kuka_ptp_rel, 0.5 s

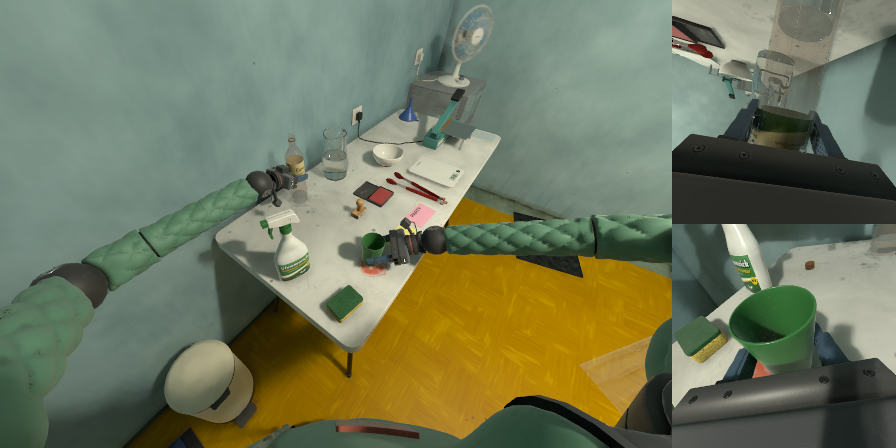R joints 68 63 -108 111 -6 24 -120, 630 -182 47, 16 93 -34, 98 -17 0, 66. L joints 54 34 -67 88 35 -23 28, 976 40 131, 73 -57 -36, 61 79 -1, 63. Torso joints 689. Camera 143 -12 709, 68 -8 -73, -12 -99 0

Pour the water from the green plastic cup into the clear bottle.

R: PTP_REL {A1 -0.12, A2 -0.03, A3 0.05, A4 -0.01, A5 0.01, A6 -0.04, A7 -0.08}
R: GRIP(63.6)
L: GRIP(60.6)
